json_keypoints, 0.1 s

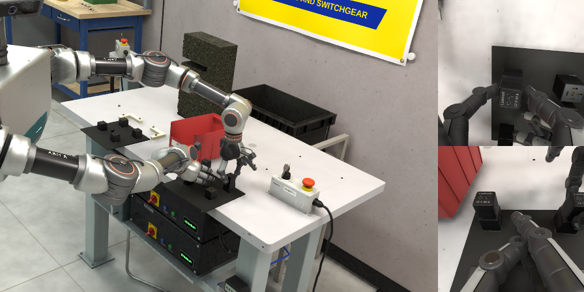R 608 326 42, 52 67 -53, 80 -60 2, 0, tips 0 25 136, 23 9 155, 0 32 156, -23 10 155. L 703 302 57, 6 2 -100, -67 -74 -6, 24, tips 0 22 145, 23 -102 129, 0 -21 147, -23 -103 129. Base. Camera 631 -1261 921, 1 90 -43, 99 4 12
{"right": {"points": [546.5, 245.4, 105.0, 600.4, 332.2, 41.4, 616.4, 320.3, 41.8], "thumb": [0.0, 24.8, 136.1], "index": [23.0, 9.4, 155.5], "middle": [0.0, 32.2, 155.8], "ring": [-23.0, 9.8, 155.0]}, "left": {"points": [695.7, 299.0, 177.1, 687.9, 285.1, 56.1, 717.7, 318.0, 58.6], "thumb": [0.0, 21.5, 144.9], "index": [23.0, -102.3, 129.3], "middle": [0.0, -20.6, 146.8], "ring": [-23.0, -102.5, 129.1]}, "base": [0.0, 0.0, 0.000]}

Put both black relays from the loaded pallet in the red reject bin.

{"right": {"points": [549.1, 246.5, 91.2, 601.6, 332.8, 25.6, 617.6, 320.8, 25.6], "thumb": [0.0, 31.1, 130.2], "index": [23.0, 8.6, 155.3], "middle": [0.0, 19.0, 154.7], "ring": [-23.0, 7.7, 154.5]}, "left": {"points": [698.8, 301.6, 173.9, 696.7, 293.8, 53.4, 714.4, 313.4, 54.8], "thumb": [0.0, -4.6, 131.9], "index": [23.0, -96.0, 134.5], "middle": [0.0, 20.0, 123.7], "ring": [-23.0, -96.3, 134.3]}}
